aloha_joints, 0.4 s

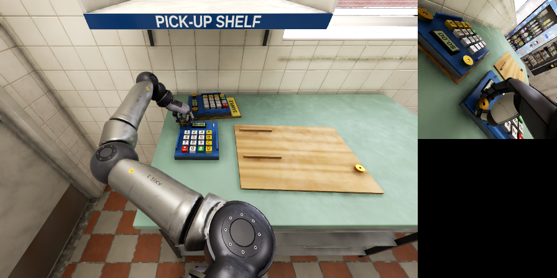R joints 94 1 -97 71 52 -92 80, 378 -513 41, 0 0 -100, -91 -41 0, 18, tips 13 23 104, 20 54 105, 5 54 105, -9 36 47. Torso joints 583. Base. Head -67 45. Camera 83 -77 459, 28 -65 -70, -92 -39 0
[1.638, 0.019, -1.693, 1.245, 0.901, -1.605, 1.399, 0.22, 0.013, 0.023, 0.104, 0.020, 0.054, 0.105, 0.005, 0.054, 0.105, -0.009, 0.036, 0.047, 0.583, 0.000, 0.000, 0.000, -1.168, 0.778]

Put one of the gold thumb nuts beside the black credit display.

[1.641, -0.022, -1.686, 1.310, 0.905, -1.530, 1.302, 0.22, 0.013, 0.022, 0.104, 0.020, 0.055, 0.105, 0.005, 0.055, 0.105, -0.009, 0.036, 0.047, 0.583, 0.000, 0.000, 0.000, -1.168, 0.778]
